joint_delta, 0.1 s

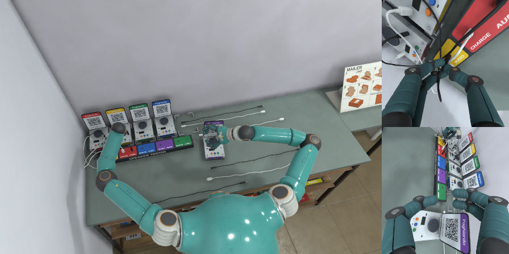R joints 85 71 -55 126 -108 42 -115, 497 -31 245, 45 70 -55, 77 2 64, 25, tips 0 -22 129, 12 20 130, -12 20 130. L joints 91 67 -74 64 -110 83 -126, 630 478 98, 14 38 -91, -81 -49 -33, 0, tips 0 4 144, 12 -9 146, -12 -1 145. Torso joints 439. Base. Camera -250 200 1388, 58 -12 -80, -22 -97 -1

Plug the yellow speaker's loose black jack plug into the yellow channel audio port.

Rt500500500i500500500m500500500 L497498499496499496499500t500482490i500516493m500512494 B500500500
